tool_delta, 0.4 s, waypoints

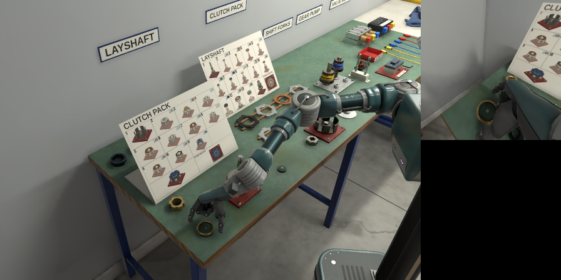R -26 900 708, -19 88 -43, -91 0 41, 62, tips 15 -6 124, 15 99 125, 6 43 74, -10 41 66, -21 39 60. Base. Camera 930, -1 62 78, 100 1 0

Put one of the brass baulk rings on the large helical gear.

R494499511500500500482t500512500i500488500m500500499l500499500 B500500500
